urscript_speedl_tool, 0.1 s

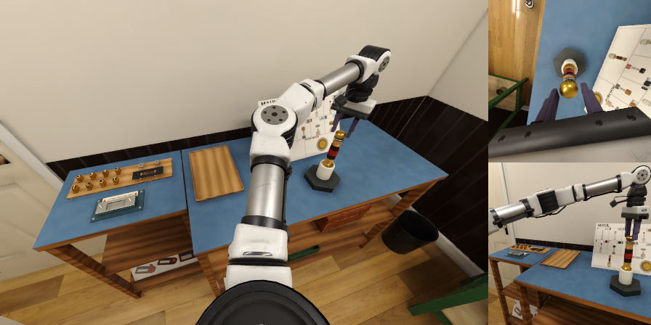R 341 375 547, 0 100 -1, -74 1 67, 42. Base. Head 13 44. Camera 632, 0 69 72, 100 0 0

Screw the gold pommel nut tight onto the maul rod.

speedl(in_tool([-0.002, -0.001, 0.014, 0.01, -0.01, -0.92]), a=5)
rq_move(157)
set_base([0.000, 0.000, 0.00])
set_head([0.00, 0.00])
